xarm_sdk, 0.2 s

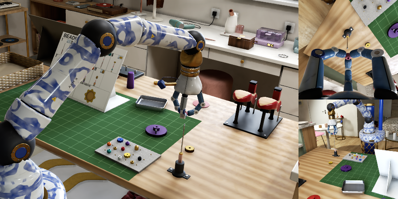R 530 -326 232, 1 0 -100, 100 1 1, 12, tips 0 -14 132, 12 6 132, -12 7 132. Camera -620 -546 815, 87 26 -42, 32 -95 7
arm.set_servo_cartesian([530.3, -326.2, 232.5, 179.6, 0.2, 90.4])
arm.set_gripper_position(69)
arm.move_thumb(0.0, -14.3, 132.1)
arm.move_index(11.7, 6.3, 132.0)
arm.move_middle(-11.9, 6.7, 132.0)

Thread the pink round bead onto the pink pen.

arm.set_servo_cartesian([530.0, -325.9, 232.6, 179.6, 0.2, 90.4])
arm.set_gripper_position(0)
arm.move_thumb(0.0, -9.3, 129.1)
arm.move_index(5.7, 3.0, 128.1)
arm.move_middle(-6.9, 2.7, 129.0)
